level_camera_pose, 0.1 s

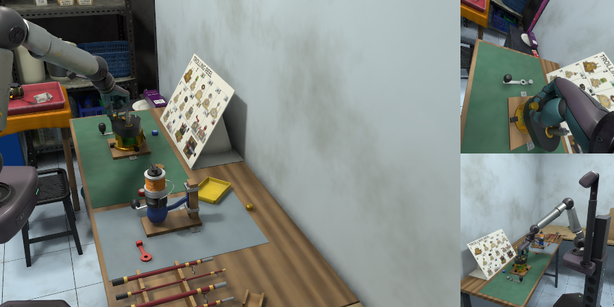R -386 668 1474, 0 100 0, 24 0 97, 8, tips 15 31 125, 16 63 126, 6 43 74, -10 40 66, -21 40 59. Base. Camera 794, 1 48 88, 100 -3 0
R403667619500600500524500597008t500500500i500500500m500500500r500500500l500500500 B500500500

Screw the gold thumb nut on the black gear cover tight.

R403667618500600500539500592000t501510497i502488496m500500499r500500499l500500499
